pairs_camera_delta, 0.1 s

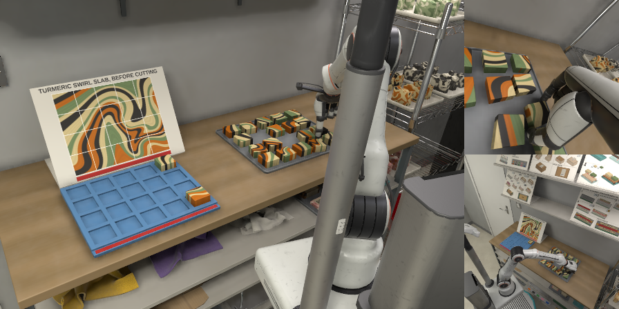R 331 -102 1532, -4 85 52, 21 -50 84, 43, tips 21 22 177, 21 110 178, 9 63 94, -14 59 84, -30 58 77. Base. Camera 724, 4 -85 -52

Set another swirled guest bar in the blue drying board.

position x=+0 y=-7 z=-5 grip=-15 thumb thumb_x=+0 thumb_y=+5 thumb_z=+0 index index_x=+1 index_y=-7 index_z=-1 middle middle_x=+0 middle_y=+0 middle_z=+0 ring ring_x=+0 ring_y=+0 ring_z=+0 little little_x=+1 little_y=+0 little_z=+0 | base forward=+0 left=+0 turn_left=+0.0
